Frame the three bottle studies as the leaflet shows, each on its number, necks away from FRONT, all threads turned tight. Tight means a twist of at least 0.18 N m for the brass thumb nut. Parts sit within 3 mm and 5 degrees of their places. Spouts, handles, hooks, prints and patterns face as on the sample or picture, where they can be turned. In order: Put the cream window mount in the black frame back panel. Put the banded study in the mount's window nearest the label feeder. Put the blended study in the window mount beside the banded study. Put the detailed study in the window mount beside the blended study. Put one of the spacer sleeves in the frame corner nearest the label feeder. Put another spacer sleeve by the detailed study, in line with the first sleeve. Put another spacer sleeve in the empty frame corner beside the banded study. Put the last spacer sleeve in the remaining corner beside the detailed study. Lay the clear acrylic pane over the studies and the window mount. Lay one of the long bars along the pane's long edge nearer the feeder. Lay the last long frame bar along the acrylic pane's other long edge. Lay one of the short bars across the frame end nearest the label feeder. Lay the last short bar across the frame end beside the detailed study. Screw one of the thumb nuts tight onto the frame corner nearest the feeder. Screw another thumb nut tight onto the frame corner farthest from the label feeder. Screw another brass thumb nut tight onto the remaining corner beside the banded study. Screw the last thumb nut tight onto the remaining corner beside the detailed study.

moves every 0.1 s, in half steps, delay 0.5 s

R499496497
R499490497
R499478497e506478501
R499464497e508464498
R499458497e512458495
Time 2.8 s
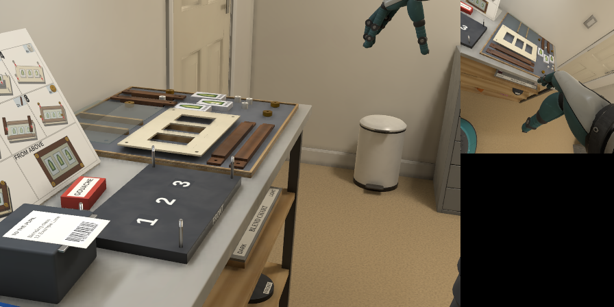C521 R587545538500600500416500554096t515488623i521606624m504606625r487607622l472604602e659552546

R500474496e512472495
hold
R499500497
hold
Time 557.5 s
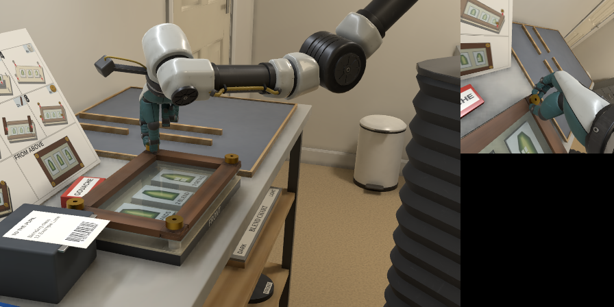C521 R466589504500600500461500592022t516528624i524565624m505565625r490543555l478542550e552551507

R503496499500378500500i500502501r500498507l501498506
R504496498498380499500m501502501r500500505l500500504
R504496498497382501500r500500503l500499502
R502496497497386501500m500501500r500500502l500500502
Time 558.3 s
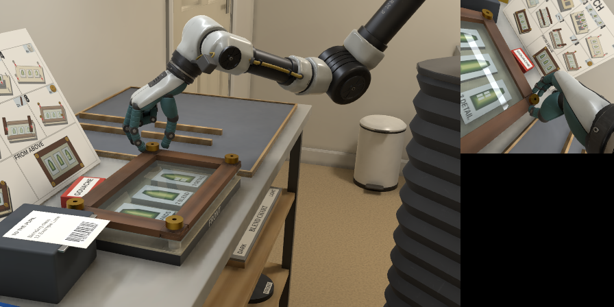C521 R466589504500600501410501456031t515524624i524570626m506570625r490541562l478540556e560559543

R501494498498408499500l500500501
R501494498500414500500r500499501l500499501
R504494498500436500500
R506494497500464500500
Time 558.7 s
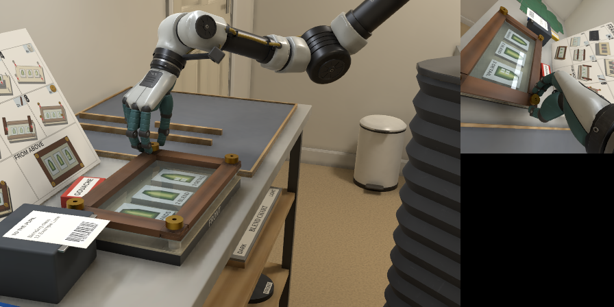C521 R466590504500600501469501405031t515524624i524570626m506570625r490541565l478540558e550550547

hold
hold
hold
Rt500504500i500494500m500496500
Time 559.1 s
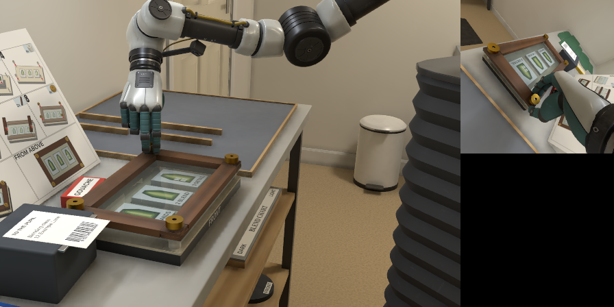C521 R466590504500600500519500402031t515524624i524570626m506570625r490540566l478539559e537538535

R503496499500502500500
Rt500504500i500494500m500496500
R503496499500504500500t500504500m500496500
R503496499500510500500m500496500
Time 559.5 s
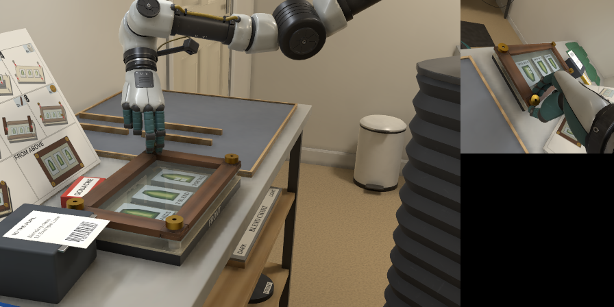C521 R466589504500600500521500402031t515524624i524570626m506570625r490540566l478539559e536537533

R502496501500520500500t500506499i499496499m500498499
R503498502500544500500t501517495i498490497m500494497r500500497l501501498
R503498502502570501500t502524491i498486495m500490495
R504496500501590503500r500500497l501501497
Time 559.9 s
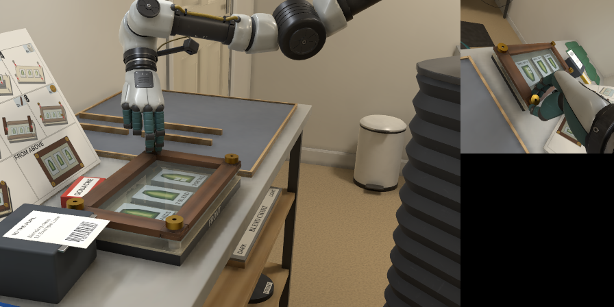C521 R466589504500600500520500402021t515528624i524563626m506565625r490540566l478539559e536537534

R503496499499600502500t503524491i497484495m499488496r500500497
R504496498499602502500i496484494m499488495r500500497l500500498
R504496498500604500500t504523491r500500497l500500498
R501496498500606500500t504520493i497487496m500491497r500500497l500500498
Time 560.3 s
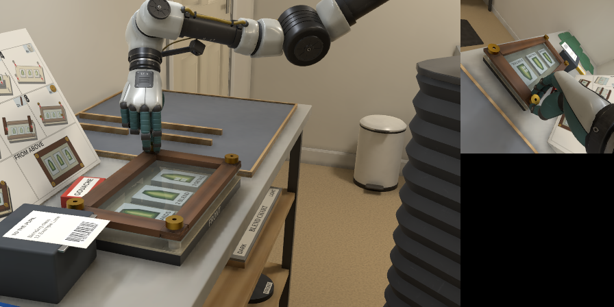C521 R466590504500600501493501400017t515531624i524563626m506563624r490540564l479540558e543544541

R500496500500612500500t504517494i498489496m500493497l500501498
R502496501500616500500t503515495i498490497m500494498r500501497l500501498
R503496499500620500500t501513496i498490497m500495498l500501498
R503496499503620499500t501511497i498491498m500496499l500501498
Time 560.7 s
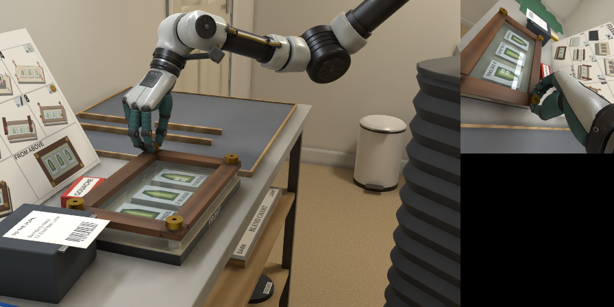C521 R466590504500600501432501427016t514532624i524562625m506563624r490540561l479540555e555555548

R502496501503620499500i498490497r500501499
R502496501503620499500i498491497
R503496502503620499500t501510497i498492497m501497498r500502499
R504496500503618499500m501498499
